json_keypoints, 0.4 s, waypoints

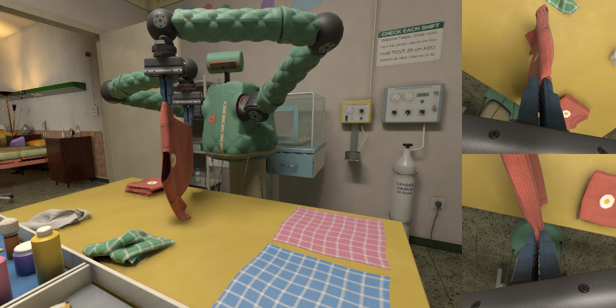R 545 213 1120, 0 -1 -100, 59 -81 0, 4. L 736 351 1193, 0 0 -100, 59 -81 0, 4. Base. Camera 1159 957 1143, -75 -64 -16, -65 76 -2
{"right": {"points": [544.5, 214.0, 1240.4, 537.4, 223.0, 1120.4, 551.6, 203.5, 1120.5]}, "left": {"points": [735.8, 351.0, 1313.2, 743.3, 341.5, 1193.2, 729.0, 361.1, 1193.2]}, "base": [0.0, 0.0, 0.000]}

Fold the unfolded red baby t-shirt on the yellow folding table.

{"right": {"points": [579.7, 217.5, 1264.7, 570.5, 225.6, 1144.7, 589.8, 208.8, 1144.8]}, "left": {"points": [738.8, 392.2, 1338.4, 748.6, 385.0, 1218.3, 729.8, 401.5, 1218.4]}}
